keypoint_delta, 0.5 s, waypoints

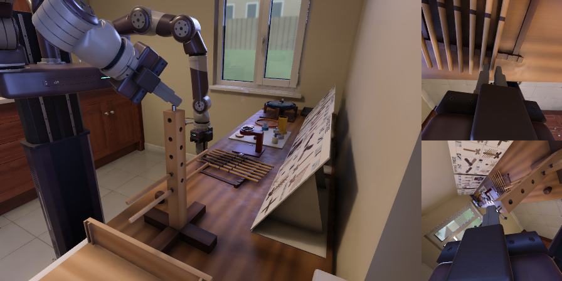R -78 100 492, 55 59 59, -58 78 -24, 0. L -30 423 896, 0 100 0, -59 0 -81, 16. Base. Camera 469, 1 37 93, 100 -2 0

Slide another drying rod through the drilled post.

R501505502501498500495505498 L500530498499500502499499502 B500500500
